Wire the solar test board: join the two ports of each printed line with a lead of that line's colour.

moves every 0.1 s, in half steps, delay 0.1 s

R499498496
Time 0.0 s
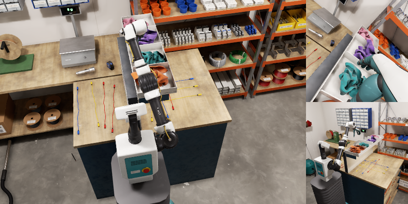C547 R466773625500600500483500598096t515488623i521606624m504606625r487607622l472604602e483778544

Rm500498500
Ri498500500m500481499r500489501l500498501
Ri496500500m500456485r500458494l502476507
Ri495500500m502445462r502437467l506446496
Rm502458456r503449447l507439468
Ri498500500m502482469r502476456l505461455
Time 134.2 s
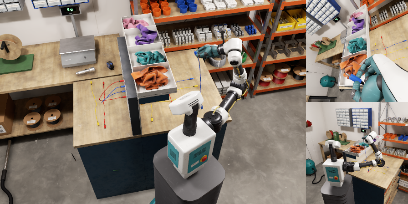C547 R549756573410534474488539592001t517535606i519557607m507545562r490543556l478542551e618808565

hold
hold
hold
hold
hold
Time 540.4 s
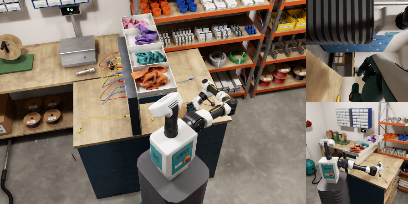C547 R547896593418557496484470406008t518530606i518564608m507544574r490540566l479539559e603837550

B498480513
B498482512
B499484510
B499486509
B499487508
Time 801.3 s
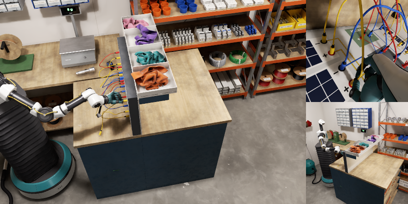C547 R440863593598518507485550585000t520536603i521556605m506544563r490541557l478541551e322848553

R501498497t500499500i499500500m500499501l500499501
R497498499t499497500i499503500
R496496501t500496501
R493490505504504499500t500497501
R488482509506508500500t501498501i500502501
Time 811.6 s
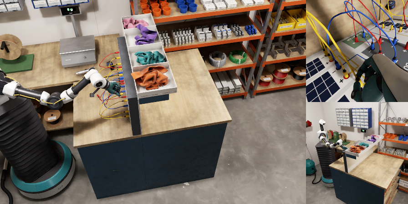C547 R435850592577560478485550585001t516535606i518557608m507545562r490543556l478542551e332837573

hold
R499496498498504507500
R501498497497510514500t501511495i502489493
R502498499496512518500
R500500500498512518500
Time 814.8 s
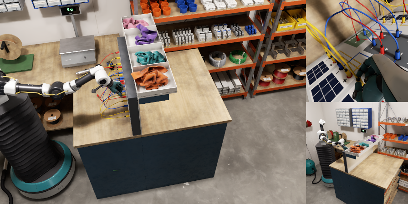C547 R437851591566568469489550586000t513536605i518556608m507545562r490543556l478542551e336827585

Rt503509496i502490494
R492492501
hold
hold
hold
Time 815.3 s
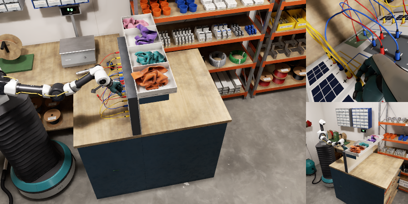C547 R437851591566568469489550586000t513536605i518556608m507545562r490543556l478542551e335828583

hold
R496496499
R495496498
hold
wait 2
R496496499499502496500
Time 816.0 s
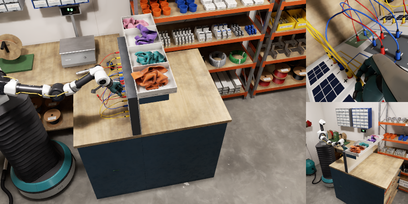C547 R437851590566568469489550586000t513536605i518556608m507545562r490543556l478542551e335828583

R497496497500506494500
R496496495502508493500
R497494497502508493500
R497496499
R500496500499502498500
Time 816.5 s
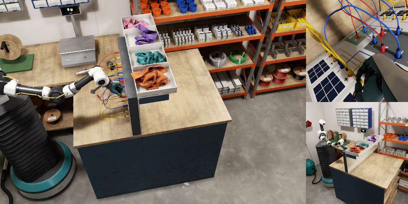C547 R437851589567565466496550587000t513536605i518556608m507545562r490543556l478542551e334832581

R503496501
R503496503
Rt503511495i502489494
Rt503512494i503488493
hold
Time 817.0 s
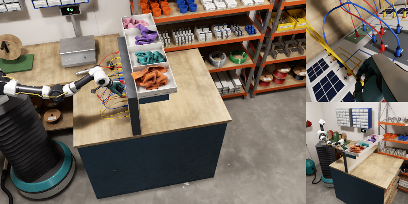C547 R438851590568565465497550587000t513536605i518556608m507545562r490543556l478542551e335831583

Rt503513493i503486491
hold
R498494501501506502500i503486492
R499494504499512503500t504513494
R500494506499510503500
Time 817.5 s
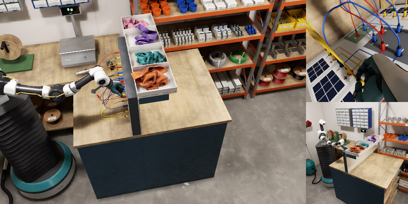C547 R438851590567565464498550587000t513536604i519556608m507545562r490543556l478542551e335830583

R501496504
R504496501
R504496501
R504496501
hold
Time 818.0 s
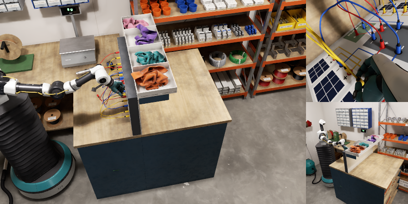C547 R439851590564566461501550586000t513536604i519556608m507545562r490543556l478542551e335827587

hold
R496496501t502509496i502489494
R496498499501498497500t501503499i501496498
R495498498502490487500t500499500i500501500
R493496498502480476500t500497500i500503500
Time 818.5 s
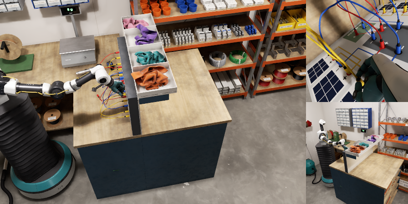C547 R439851590565566461501550587000t513536604i518557608m507545562r490543556l478542551e335828586

R489496498503472467500t500495500i500504499
R486496497503466463500t502492502i499507499m500499505r500498504l500498504
R485496499503464461500t503495502i499507499m500498507r500499503l500499503
R485496501502464459500t503499501i499503500m500499508r500498507l501498506
R485496501503464461500m500500506r500500504l501499503
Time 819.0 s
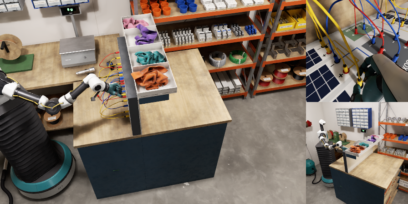C547 R439850591588545482493549587011t515528606i518565608m507544567r490542559l478540553e328843563

R485498501503462461500t502501500m500500505r500500504l500500502
R488496502504472469500i500499500r500500502l500500502
R492496501503486484500r500500502l501499502
Rr500500502l501499503
Rr500500502
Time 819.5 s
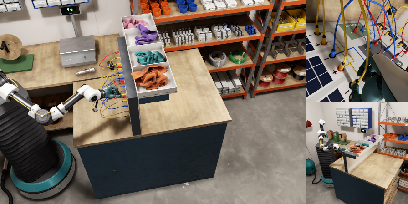C547 R437849592598518506486550585010t517529606i517565608m507543574r490541564l478539558e320840541

Rr500499501
Rr500499501
hold
R498498501499498498500
hold
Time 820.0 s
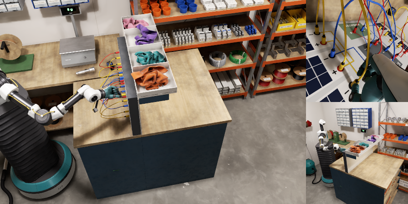C547 R437849592598518506485550585010t518529606i517565608m507543574r490540566l479539560e320840541

R498498501500500500500
R496496501
hold
Rt500505500i501495500
R497494503
Ri501495500
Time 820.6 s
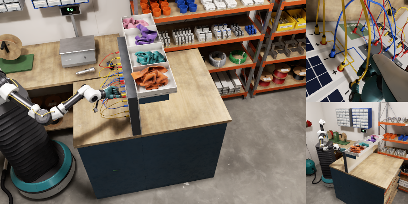C547 R437850592598518507485550585008t518530606i518564608m507543574r490540566l479539560e320840541

Ri500495500
Rt500501500i500495500
R496496501t500496500i500495500
Ri501495500
R496496501t500501499i500498498
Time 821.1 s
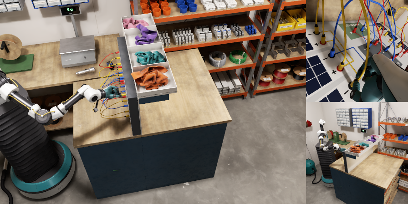C547 R437849592598518507485550585001t518534606i519556608m507543574r490540566l479539560e320840542

Rt501506498i501497497m500500498r500500498l500501498
Rt501507498i501497497m500500497r500500497
R499496498t501506498i501496498m500500497l501500497
R506496500t500506498i501495498m500500497r500500497l501500498
R513496502t500507497i501494497m500500497r500500497l500500498
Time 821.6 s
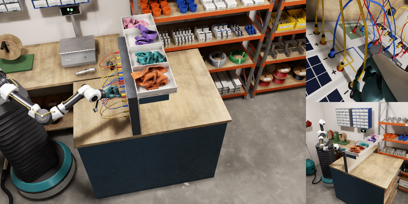C547 R437849592598518507485550585000t518535606i519554607m507543572r490540564l479539558e320840542

R518498504t500508497i501493497m500500497r500500497l500500498
R523498504i501492496m500500497l500501498
R527500505t500508497i501491496r500501498
R534500505
R534502505t500509497i501490496m500501498r500501498l500501498
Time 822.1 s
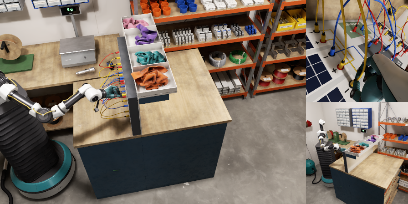C547 R439849592598518507485550585000t518536605i520555607m507543567r490540560l479540554e322842547

R537504503
R537504503t501510497i501488496m500501498r499501498
hold
hold
R517502500t501508498i501490497m500500499r500501499l500500499
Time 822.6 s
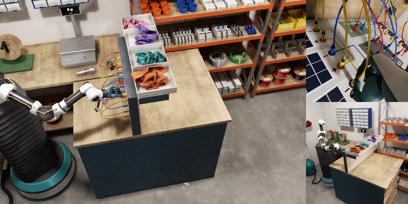C547 R440849592598518507485550585000t518536603i520557605m507545564r490542558l478541552e324843552

R500498500t500503500i500496500r501500500
R498498501t500499500i500501500m500500501l500500501
R499498503t499497500i499503500m500500501r500499501l500500501
R492490507503502503500
R483480512508506510500
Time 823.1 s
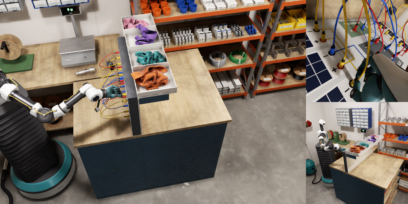C547 R440849592598518507485550585000t518535602i520556605m507545565r491542558l478541553e322842546

R464470524513512519500i499503500m500500501
R448468532518516525500t500499501i499503501m500499505r500499503l500500502
R436476540520518531500t500498502i499503502m500500506r500498503l501498505
R432488546522520532500t500498502i499503502m500500506r500499506
R428504554522524532500i499502501m499500505l500500503
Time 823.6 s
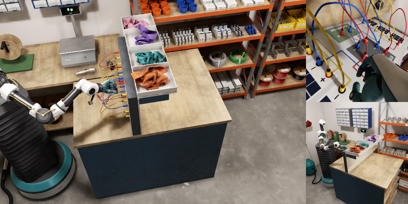C547 R430844598594535499487536592005t518532604i519561606m507544569r490540560l478540555e322840543

R423516562524526536500t500499501l500500502
R420526567526526535500r500500502
R415534571526528535500m500500501
R417544571523530534500r500500501l501500501
R418550572522530532500
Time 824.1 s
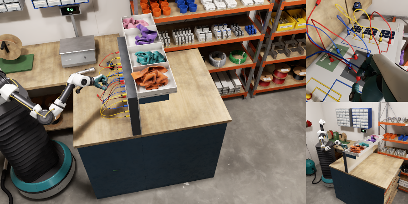C547 R409851614577563490501514599008t518530606i518563607m506544574r490540565l478539559e319849549

R420554572522530530500
R421560569522530530500
R425564568521528529500
R428568565518528527500
R429574562518530527500
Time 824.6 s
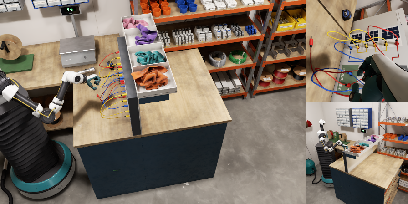C547 R388867631553584488526498596008t518530606i518563608m506544574r490540566l479539559e309869570

R432578559518532527500
R440582556518532525500
R448586555520534525500
R460592555520538527500
R477596553522540526500
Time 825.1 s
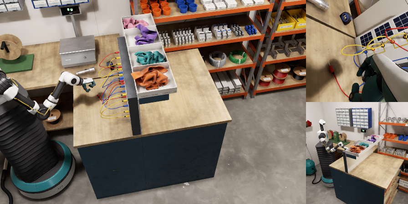C547 R371889647528596492554492584008t518530606i518563608m506544574r490540566l479539559e290882589

R511594547522542526500
R540586539522542526500
R555556527518532519500
R550528514510520511500
R530506506506510504500
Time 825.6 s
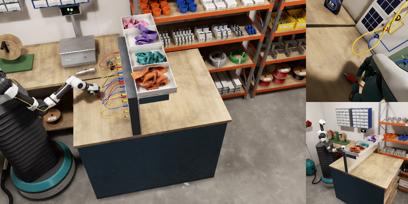C547 R374912659503600504581495558008t518530606i518563608m506544574r490540566l479539559e288881599

hold
R497496499
hold
hold
R498504501
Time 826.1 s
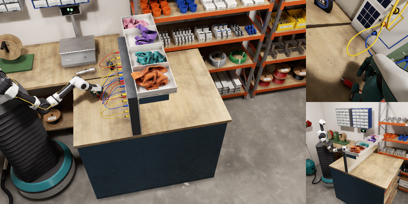C547 R378914660502600507584495554008t518530606i518563608m506544574r490540566l479539559e291880600

R498514501500502500500
R497522499
R496526499500502500500
R496526501
R496526501
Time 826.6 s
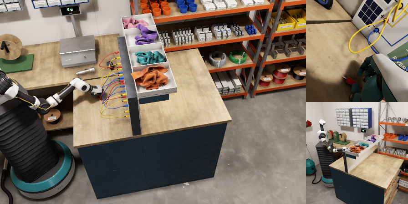C547 R378919660501600507585495553008t518530606i518563608m506544574r490540566l479539559e290880600

R498518501
R498512501
hold
hold
Rt500500501
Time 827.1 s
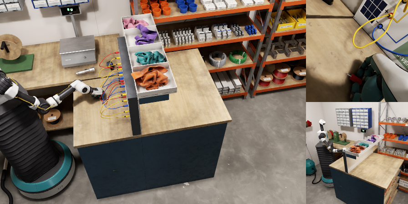C547 R378923660502600507585495553008t518531606i518563608m506544574r490540566l479539559e290880600

Rt500504501i500495500
hold
Rt500504500i500495500
Ri501495500
Rt500500499i500497498
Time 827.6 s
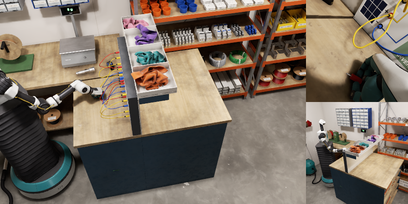C547 R378923660502600507585495553003t518534606i518559608m506544574r490540566l479539559e290880600

R497500499t501506497i502493496m500500497r500501498l500500498
Rt501511494i502489493r500500497
Rt501512494m500500497l500500497
R496496499t501513495i502488494m500500497r500500497
R487490498m500500497r500500497l501500498
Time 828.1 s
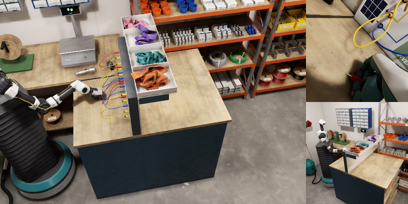C547 R378924660501600507585495553000t518535605i519557607m506544571r490540563l479540557e290880600

R476480494499498498500m500500497r500500497l501501498
R461458480499488496500t502512494i503487493m500500497r500500497l501501498
R452438462500476494500m500500497l500500498
R461430446499462492500m500500497r500501497l500500498
R481438437499454492500
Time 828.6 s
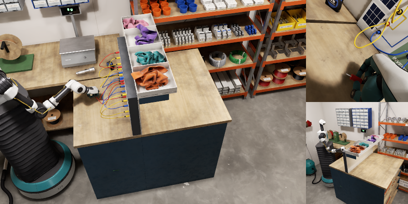C547 R370915654504600507578492562000t517536606i518557608m506544566r490540559l479540554e285884593

R494450432498448490500m500501498l500501498
R501464434500448489500
R504474435500448489500m500501498r499501499
R504480435499450492500
R502488435499452492500
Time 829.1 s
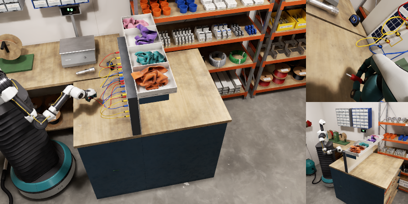C547 R370906638510599509546488588000t517536606i518557608m506545563r490541557l479541551e295878564

R502494435501454491500r500502499l500501499
R502498435500454489500
R501500438498456490500
R500504442499458492500
R501508444499460492500
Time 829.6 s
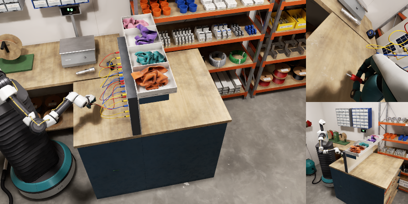C547 R371905620515598513501487599001t517536606i518557608m506545562r490543556l478542551e304860540

R500510447499460492500
R500512447499460492500
R499514445499460492500
R500516442499458492500
R502520440499454492500
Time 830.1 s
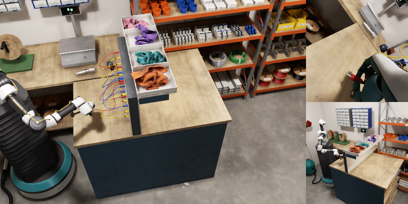C547 R371909606517597518465488593001t517536606i518557608m506545562r490543556l478542551e309849533

R504526441498452490500
R505534443498450490500
R505538449498452490500
R504536464499464492500
R503530480498476494500
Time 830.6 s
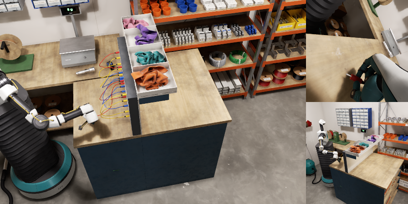C547 R373918591516595525429493570001t517536606i519557608m506545562r490543556l478542551e312852540

R501516491497488497500
R497504499
hold
hold
Rt502509496i502490494
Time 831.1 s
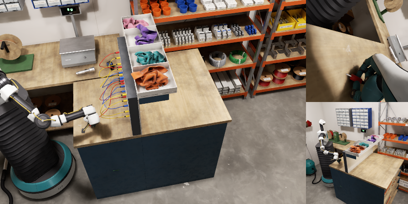C547 R374921589515595526424495564001t517536606i519557608m506545562r490543556l478542551e313855545

Rt501503499i501496498
Rt500499500i500501500
Rt500497501i500503500
Rt499495501i499505500
Rt499490500i499510499m500499505r500498504l500498504
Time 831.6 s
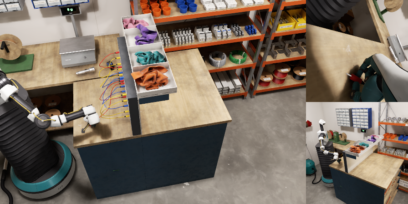C547 R374921589515595526424495564004t518533606i518560608m506545562r490543556l478542551e313855545

Rt500493500m500498507l500499503
Ri499505500m500499508r500498507l501498506
Rt500501500m500500506r500500504l500499503
Rt500501500m500500505r500500504l500500503
Rm500500503r500500502l500500502
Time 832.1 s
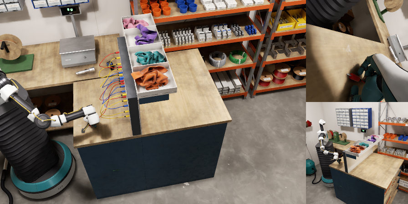C547 R374921589515595526424495564015t517526607i517569608m506544572r490541563l478540556e313855545

R498490501r500500502
R498480501r500500502
R498470501l501500501
R496462501r500499501
R496458501
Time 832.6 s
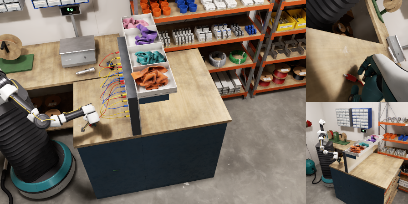C547 R374917589516595526424495564015t517526607i517569608m506543574r490541566l479540558e313853543

R498460501l500499501
R498474501
hold
hold
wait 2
R495494498489502500500t500504500i501495500
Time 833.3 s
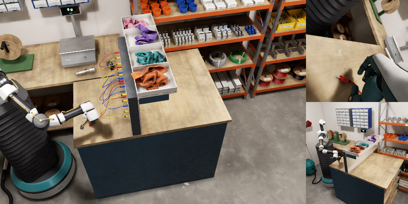C547 R374912589515595526424495564015t517526607i517569608m506543574r490540566l479539560e314849540

R491492493477504500500t500503499i501496499
R487490488461510499500t500504500i500496500
R486490486450518497500t500503498i500496498m500500499r500500499l500500499
R488490491449528493500t500501500i500499500m500500501r500500501l501500500
R489492500452534490500t500502499i501496499m500500499r500500499l500500499
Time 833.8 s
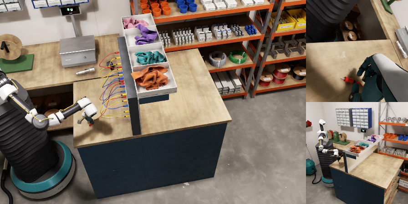C547 R372911586517599500429513569008t517530606i518564607m506543574r490540566l479539559e312850538

R492494507457540488500t500499501i500501501m500500501r500500501l500500501
R496496512465546485500
R498498511470550483500t500499501
R497498510474552482500
R497498510478554480500
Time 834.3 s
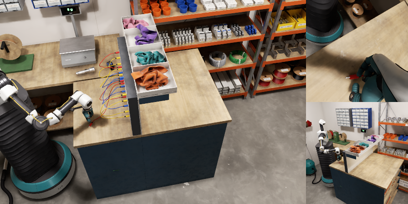C547 R371910585519589458461546580008t517531606i518563608m506543574r490540566l478539560e309859544

R498498507480554480500
R498498507484554480500
R498498507486554479500
R500498506487554477500
R499498504487554477500
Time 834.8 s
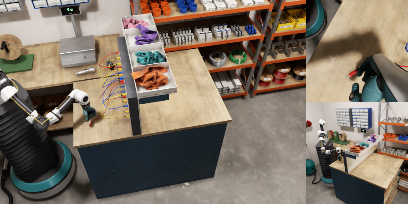C547 R370909586507578438511562578008t517531607i518564608m506543574r490540567l478539560e304868553

R498498505489554476500
R498498505491554476500
R497498503490554474500
R494498502490554472500
R494498502490552472500
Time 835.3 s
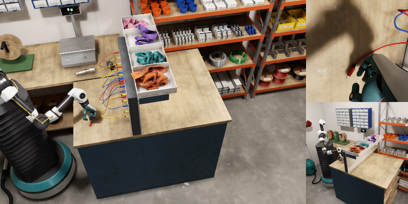C547 R370909587490572432558560555008t517531607i518564608m506543574r490540567l478539560e299875562

R496498501490552472500
R496496501489552470500
R494496502488550468500
R494496500486548467500
R495494498485548465500
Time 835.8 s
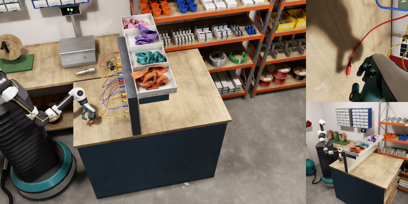C547 R368909587476571434589543514008t517531607i518564608m506543574r490540567l478539560e294880573

R495494498483546464500
R495494498482544462500
R498496501479540461500
R505502502477536461500
R517512505483526472500
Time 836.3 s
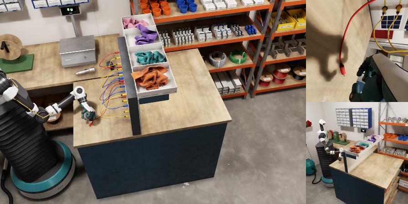C547 R368909587473570434595510471008t517531607i518564608m506543574r490540567l478539560e291882583

R524520506489514483500
R517514505
hold
hold
hold
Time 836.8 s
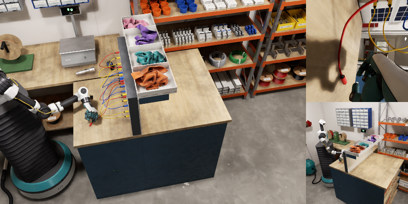C547 R372912588474568431591493459008t517531607i518564608m506543574r490540567l478539560e293880590

R497506499
R497516499
R497524499500502500500
R497526499
R498526501
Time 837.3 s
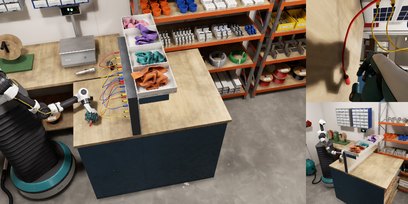C547 R371916587474568431591494459008t517531607i518564608m506543574r490540567l478539560e293880590

R498526501
R498520501
R497512499
hold
hold
